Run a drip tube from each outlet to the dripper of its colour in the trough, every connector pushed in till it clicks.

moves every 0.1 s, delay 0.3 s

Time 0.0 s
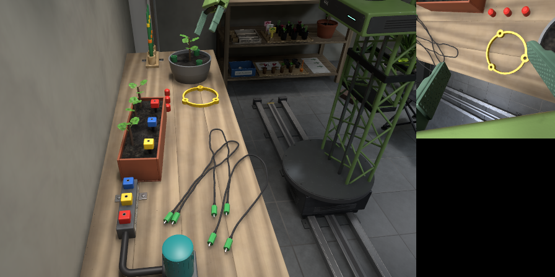C537 R498600546463573442452538579104e522438582

hold
B500503504
B500510515
B501521531
B502531546
B503540557
B506546566
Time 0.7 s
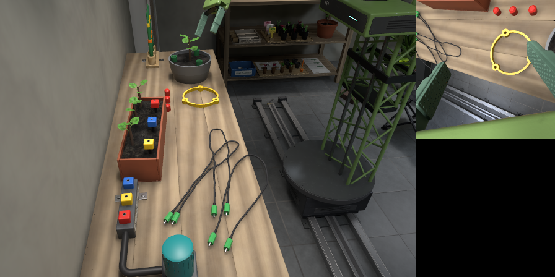C537 R500600539465573441450538577104e522438579

B509549572
B511550574
B513548571
B514543566
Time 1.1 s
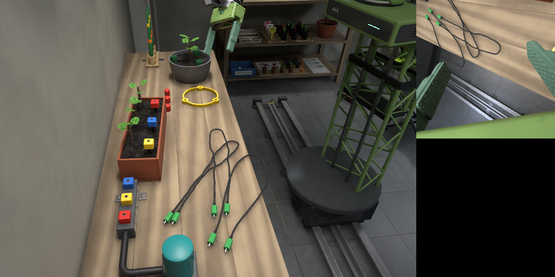C537 R511600492476573436437538568104e526438539

B514536557
B513528546
B510519532
B505510517
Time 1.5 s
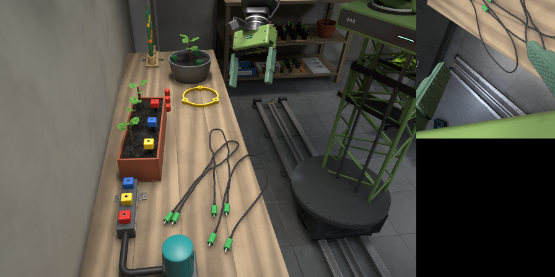C537 R532600440489573433424538553104e537438488

hold
hold
hold
hold
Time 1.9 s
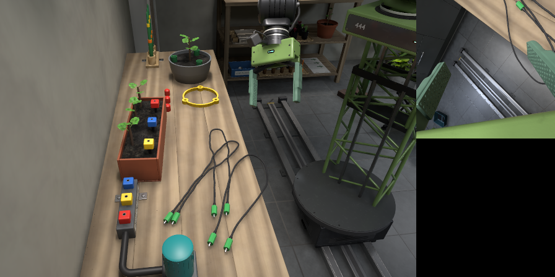C537 R542600420495573432420538547104e545438464

hold
hold
R495506493502499502460
R490514486504497504460
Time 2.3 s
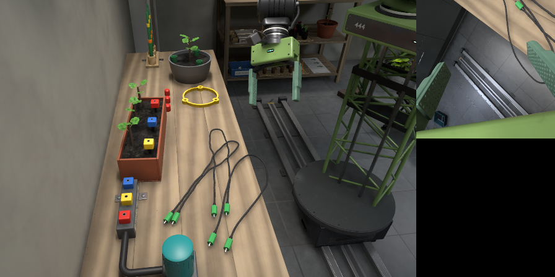C537 R541600421495573432420538547104e545438465

R483523476505496506460
R477528470505496507460
R475532466505496507460
R475533464504496507462
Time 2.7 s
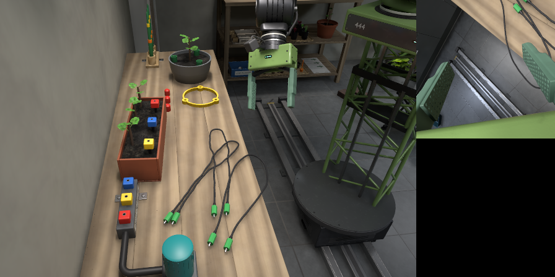C537 R538604417494575434418533546086e545440461

R475533464504497506500
R474533465503497506500
R474532464503497506500
R474533464503498507500
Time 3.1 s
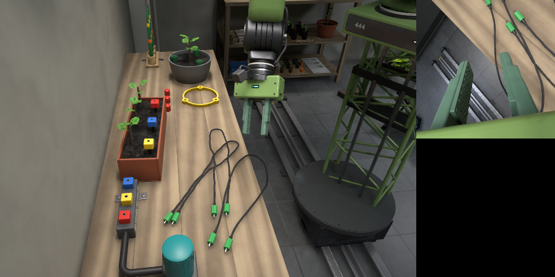C537 R528618403491579439412522542028e543451449

R475533464503498507500
R475533465503498506500
R475533466503498506500
R478533468503498506500
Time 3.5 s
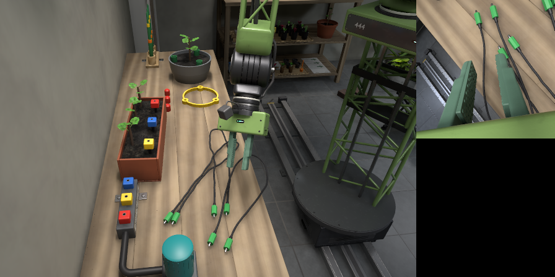C537 R517632387486581443409512540026e541465437

R484528475503499505500
R490521483503499504500
R494513490
R497508495
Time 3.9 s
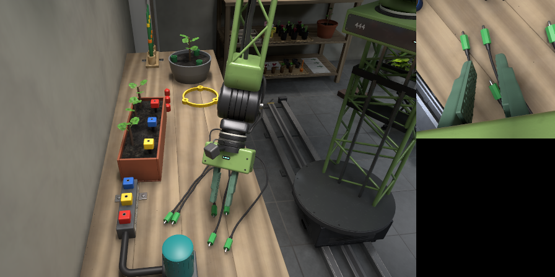C537 R507646374482582446407503537026e539480426

R499503498
hold
hold
hold
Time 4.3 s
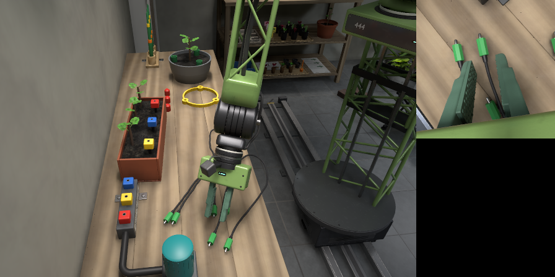C537 R504651370480583448407500536026e539487422

R498511491501500500500
R496522482
R496524482
R496516489
R497509494
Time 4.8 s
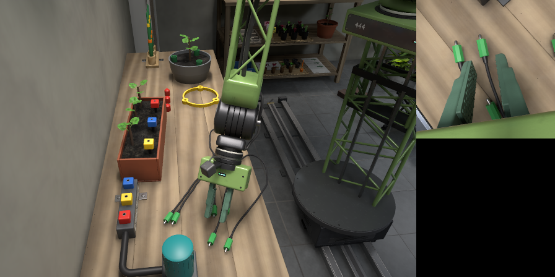C537 R504652368480583448407500536026e539488421

R498507496
R500503498
R500500499
hold
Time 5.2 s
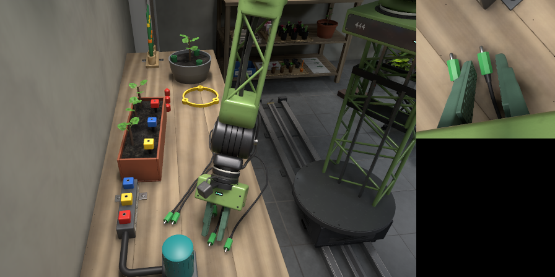C537 R502660363480583448407500536026e539496417

R500500500
hold
hold
R500500500500500500474
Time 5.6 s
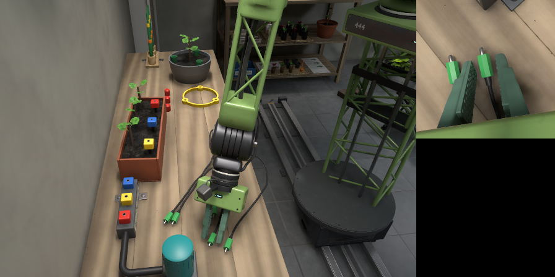C537 R502661362480583449407500536026e539497416

hold
hold
hold
hold
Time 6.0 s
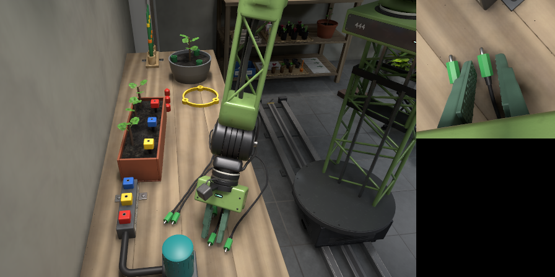C537 R502661362480583448407500536023e539497416

hold
R500499500
R500493500501498501500
R500485501503496502500
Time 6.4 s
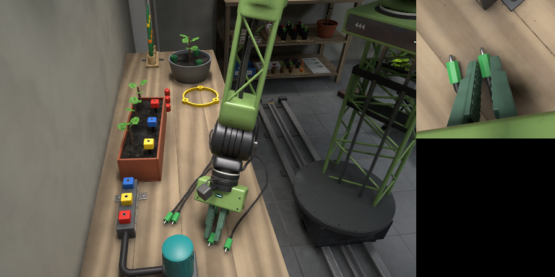C537 R502661362480583448407500536014e539497416

R499478504507492503500
R498476508510489505500
R494476516512488506500
R491478525514488506500
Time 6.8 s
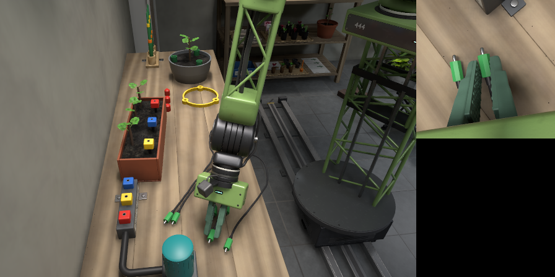C537 R502656363480584450405497532014e540494417

R486481534515489506500
R484485539516490506500
R483488543516490505500
R482489546517490505500
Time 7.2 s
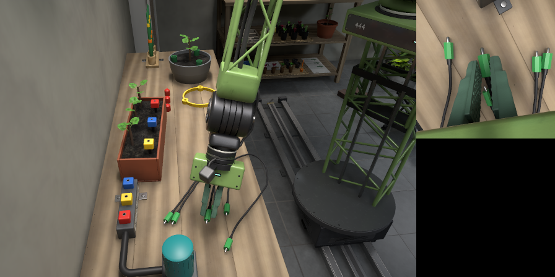C537 R499647371481591463402485513013e543482421

R480490548517491506500
R480489550517491506500
R480489551517492506500
R480489552517492506500
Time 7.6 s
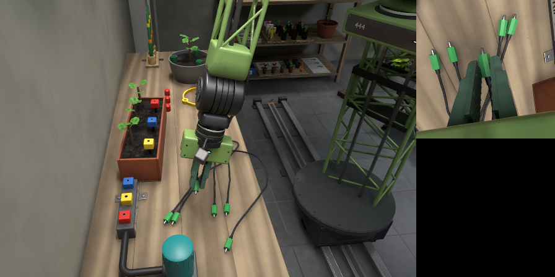C537 R492641390477596482403476494013e541474428

R479489552517492506500
R479488552517492506500
R479488553517492506500
R480489552518492506500
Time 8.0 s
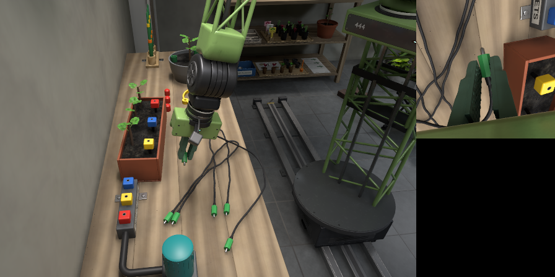C537 R484636411471596502407472475013e539469435

R480489551518492506500
R480489549517492506500
R481488548517492505500
R481489546517492505500
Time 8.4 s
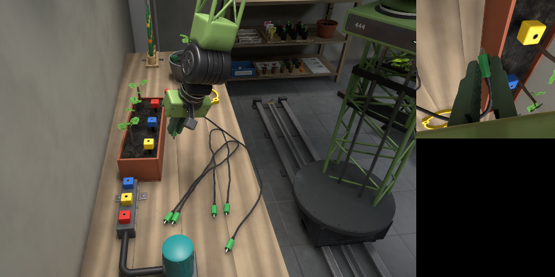C537 R475631434462590521414473458013e535467442

R482490543517491506500
R483490541517491506500
R484492538517491505500
R485494535517491505500
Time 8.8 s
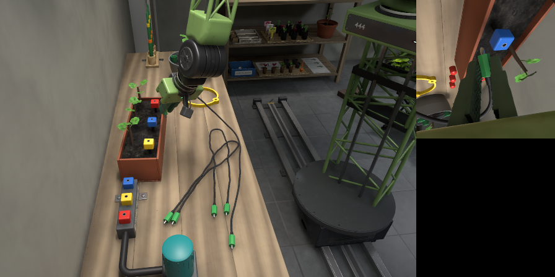C537 R467626454452580536422479441013e532466449

R486497530516490505500
R487499524514490505500
R490501517511492504500
R493503511508494503500
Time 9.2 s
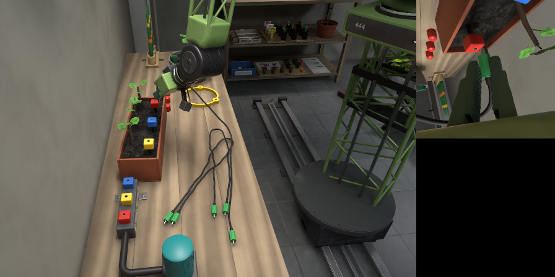C537 R461623470441566547432490427013e527469454

R496504506505497502500
R497504503503499501500
R498502501
hold
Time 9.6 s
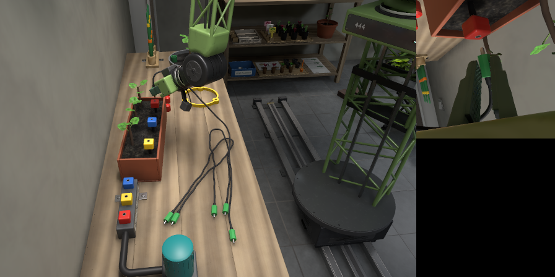C537 R457624476433556549441499419013e523475457

hold
R500504500
R500507500
R500508500
R501507500
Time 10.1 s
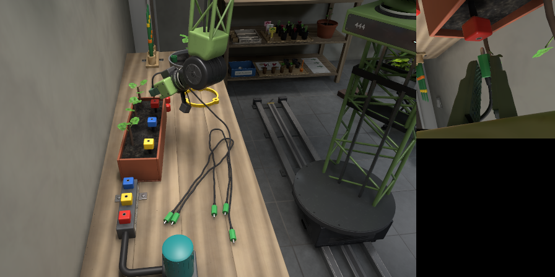C537 R456624477432554549441500419013e522477457

R501508500
R500509500
R500510500500499499500
R500512500
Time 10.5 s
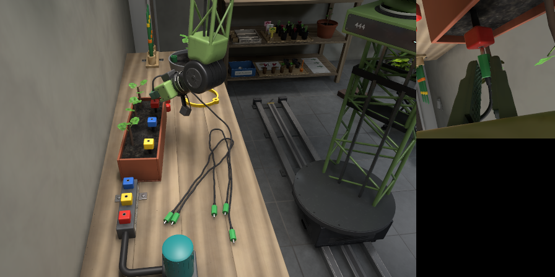C537 R456627477432554549441500419013e521480456

R500513500499500498500
R500515500
R500516500
R500513500
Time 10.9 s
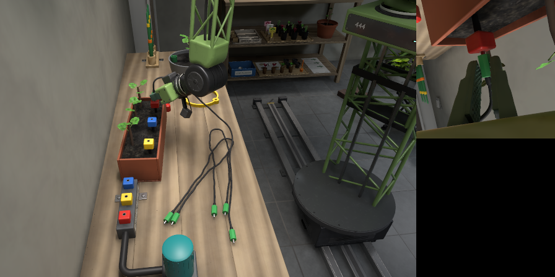C537 R456628477431553549442500419013e520482455

R500514500
hold
R500508500
R500502500
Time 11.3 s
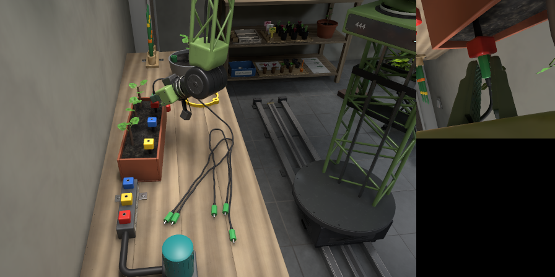C537 R456630477431552550441500419013e519483455

R500500500
hold
hold
R500500499499500500513
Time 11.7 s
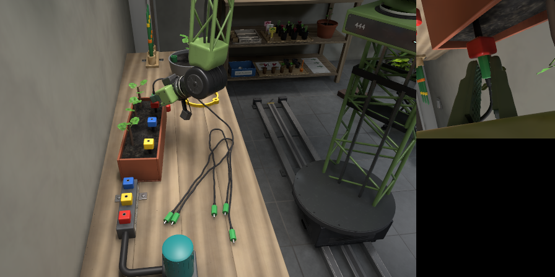C537 R456630477431553550441500419014e520483455

hold
hold
hold
R504497498500500499500
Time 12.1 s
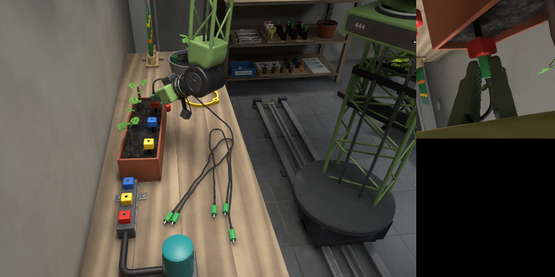C537 R456630477432554549441500419015e520482456

R511492493500499499500
R516489486497501498500
R517490482491505496500
R516494479487509495500
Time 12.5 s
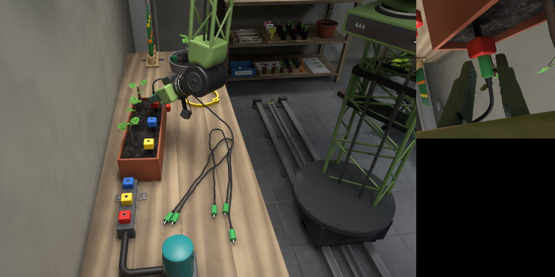C537 R457629477432555549441500419027e520481455

R514497477485510495500
R512502473484510496500
R510504472484510496500
R509506470484510495500
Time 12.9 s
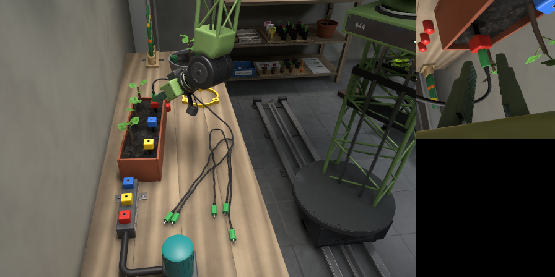C537 R463625469438563546436494423027e526473452

R508508469484510495500
R507510468484510495500
R506510468484509496500
R506510467484509496500
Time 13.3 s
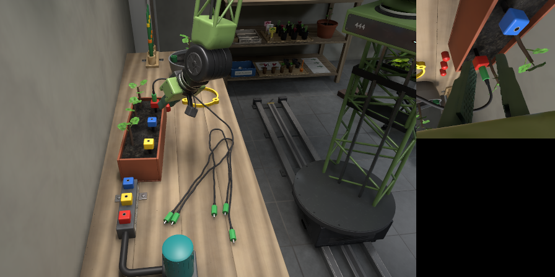C537 R468627457448576539425481437027e530468450

R506510467484509495500
R506510466484509495500
R506510466484509496500
R507510465484509496500
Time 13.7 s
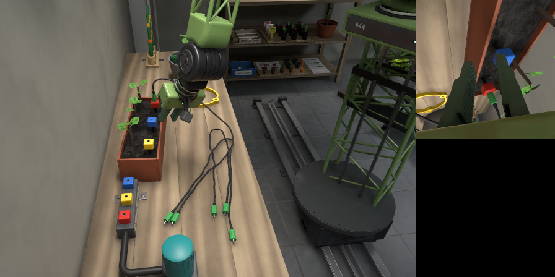C537 R471631443458587526416473454027e532467447

R506510466484509495500
R506510467484509495500
R505510467484510495500
R506509467484510495500
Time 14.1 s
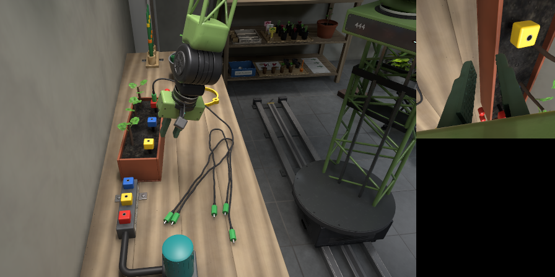C537 R473635429465593511409469472027e532469445

R506508469484509495500
R506508470484509495500
R504509471484510495500
R503509471484510495500
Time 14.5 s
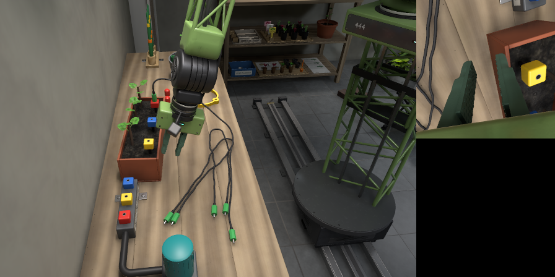C537 R475639414472596493404472493027e532472443

R503508473484511495500
R503508476485511496500
R502509478485511496500
R501509480485511496500
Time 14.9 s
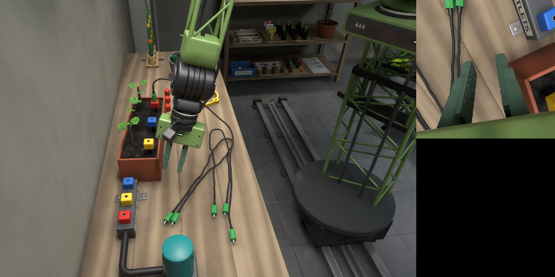C537 R477643401476594475403479513027e530477441

R500509484486510496500
R499508488488509496500
R499506492491507497500
R499504495494505499500
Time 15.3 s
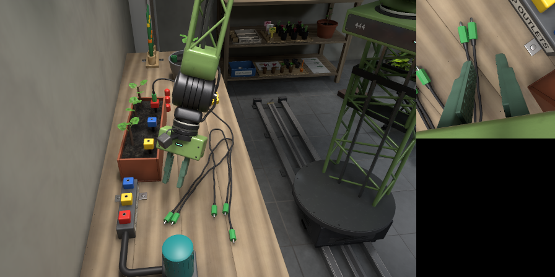C537 R478646392476588459406490533027e528483440

R499504497
R499504498499501500500
hold
hold
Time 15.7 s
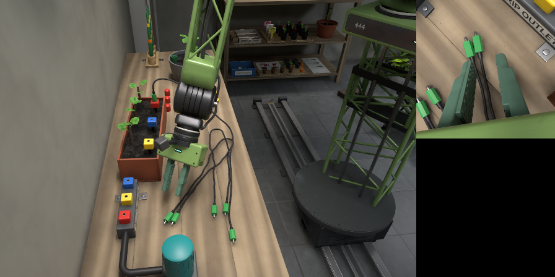C537 R477649388474583450410499543027e526487440

hold
hold
R499511498500500499500
R498522497
R498526495500500499500
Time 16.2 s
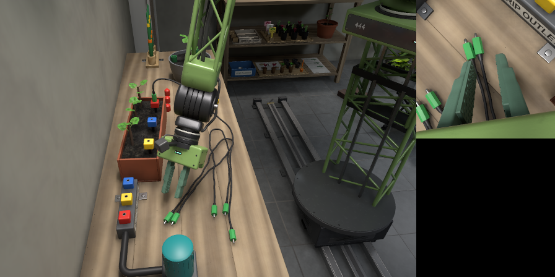C537 R477650387474582449410499544027e526489439

R499520495
R506512493
R511506491
R507503492
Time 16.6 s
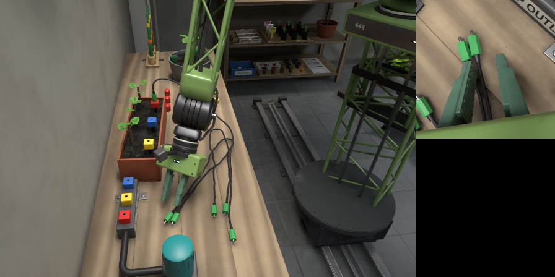C537 R477657386475582449410500544027e524495438

R497503493
R491503490
R490504486
R493504487
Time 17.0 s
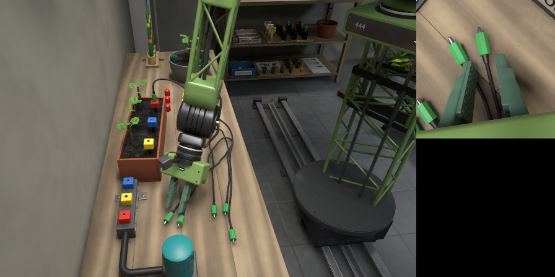C537 R479660383475582449410500544026e525498435

R496503491
R498503495
hold
hold
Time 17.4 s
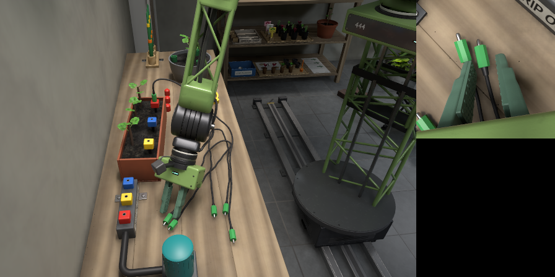C537 R476660379476582449410501544026e525499434

hold
R499501499
R498499500
R496499498
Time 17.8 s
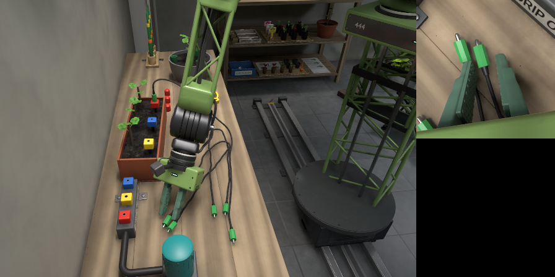C537 R476660378476582449410501544026e525500433

R495500497
R496503498
R497504500
R497504501
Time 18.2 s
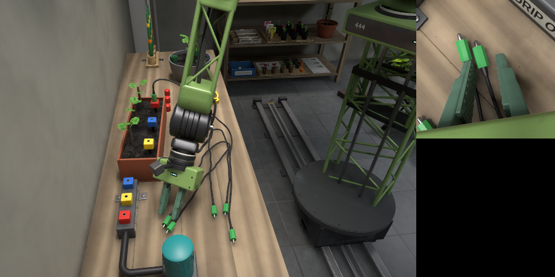C537 R475659378475582449410501544027e525499434

R498504500
hold
hold
hold
